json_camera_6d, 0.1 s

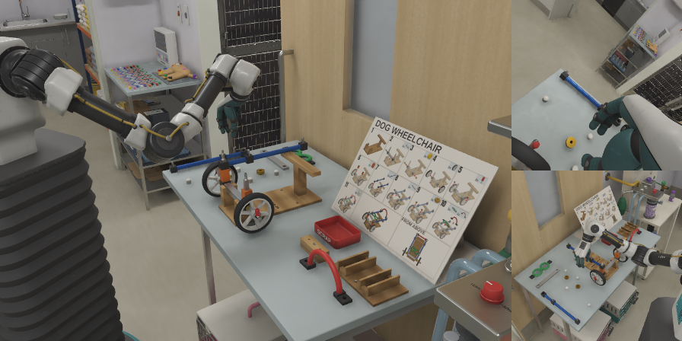R -85 -125 1550, 5 91 42, -52 -33 79, 34, tips 15 22 124, 24 72 125, 6 72 125, -10 40 66, -21 39 59. Base. Camera 734, -5 -91 -42
{"arm": {"position": [-0.085, -0.125, 1.550], "rotation": [-0.854, 0.260, -0.452, -0.518, -0.334, 0.787], "gripper": 0.034, "thumb": [0.015, 0.022, 0.124], "index": [0.024, 0.072, 0.125], "middle": [0.006, 0.072, 0.125], "ring": [-0.010, 0.040, 0.066], "little": [-0.021, 0.039, 0.059]}, "base": [0.000, 0.000, 0.000]}

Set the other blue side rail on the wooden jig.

{"arm": {"position": [-0.137, -0.133, 1.573], "rotation": [-0.825, 0.271, -0.495, -0.563, -0.328, 0.759], "gripper": 0.035, "thumb": [0.015, 0.022, 0.124], "index": [0.024, 0.072, 0.125], "middle": [0.006, 0.072, 0.125], "ring": [-0.010, 0.040, 0.066], "little": [-0.021, 0.039, 0.059]}, "base": [0.000, 0.000, 0.000]}
